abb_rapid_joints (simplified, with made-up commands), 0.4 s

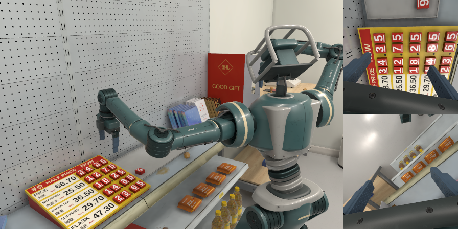R joints -17 136 49 105 139 -97 46, 347 -231 1262, 0 0 -100, 0 100 0, 110. L joints 89 102 -66 82 -93 104 -94, 286 665 1118, 15 6 -99, -94 -28 -17, 110. Torso joints 422. Base. Camera -777 798 1561, 89 -35 -30, -38 -92 -4
T_ROB_R: MoveAbsJ [-16.7,136.3,49.1,105.0,139.0,-97.0,45.5], v10, fine, tool0;
T_ROB_R: g_MoveTo 110.0;
T_ROB_L: MoveAbsJ [89.4,102.1,-66.0,82.1,-93.3,103.6,-93.9], v10, fine, tool0;
T_ROB_L: g_MoveTo 109.6;
Set_torso [422.3];
Set_base [0.0,0.0,0.0];

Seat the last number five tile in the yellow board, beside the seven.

Stop;
